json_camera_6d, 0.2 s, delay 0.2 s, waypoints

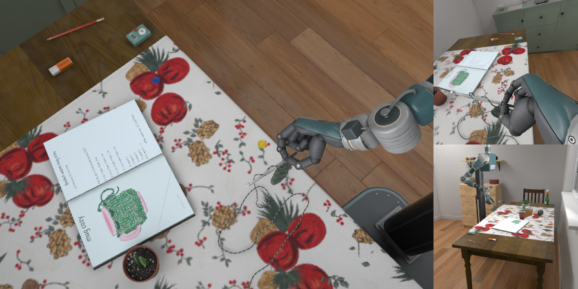R 140 33 824, -52 70 48, -53 -71 46, 0, tips 18 37 106, 20 52 109, 6 45 63, -10 43 56, -22 42 51. Camera 1669, -4 -38 -92
{"arm": {"position": [0.140, 0.033, 0.824], "rotation": [-0.669, 0.016, -0.743, -0.529, -0.713, 0.461], "gripper": 0.000, "thumb": [0.018, 0.037, 0.106], "index": [0.020, 0.052, 0.109], "middle": [0.006, 0.045, 0.063], "ring": [-0.010, 0.043, 0.056], "little": [-0.022, 0.042, 0.051]}}

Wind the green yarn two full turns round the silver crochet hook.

{"arm": {"position": [0.096, 0.005, 0.840], "rotation": [-0.667, 0.034, -0.745, -0.544, -0.705, 0.455], "gripper": 0.000, "thumb": [0.019, 0.044, 0.103], "index": [0.021, 0.044, 0.104], "middle": [0.006, 0.044, 0.063], "ring": [-0.010, 0.044, 0.055], "little": [-0.022, 0.042, 0.051]}}
